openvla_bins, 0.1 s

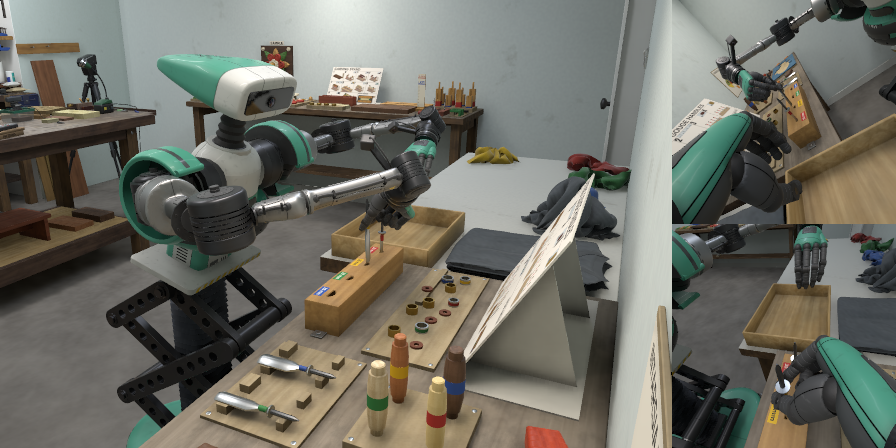R 63 0 1181, -56 63 54, 51 -25 82, 0, tips 15 38 124, 16 55 125, 6 44 71, -10 40 63, -21 40 57. L 184 -90 1446, -13 99 0, 35 5 93, 34, tips 15 -22 125, 21 -71 125, 4 -71 126, -12 -72 122, -27 -74 109. Base. Camera 524, 0 -95 -32

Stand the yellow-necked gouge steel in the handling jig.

128 128 129 128 128 128 0 128 128 128 128 128 128 128 128 128 128 128 128 128 128 128 128 128 128 128 128 128 91 128 128 128 128 128 128 128 128 128 128 128 128 128 128 128 128 128 128
